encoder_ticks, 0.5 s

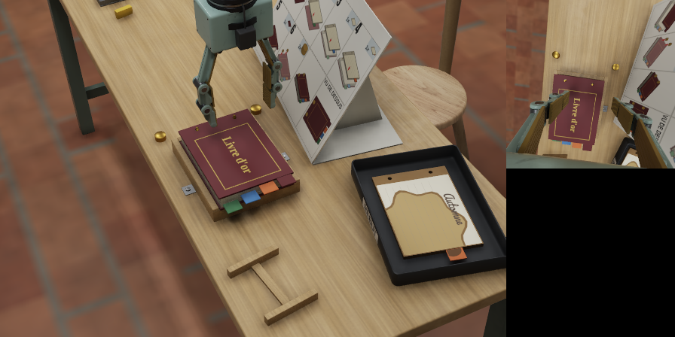R joints 29 46 87 0 46 -119, 793 -428 118, 0 -1 -100, -100 0 0, 109. Torso joints 167. Camera 1245 753 1130, -27 -68 -68, -91 41 -5
2380,2577,3042,2042,2569,697,109,167

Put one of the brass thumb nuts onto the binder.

2456,2579,3053,2046,2558,617,42,167
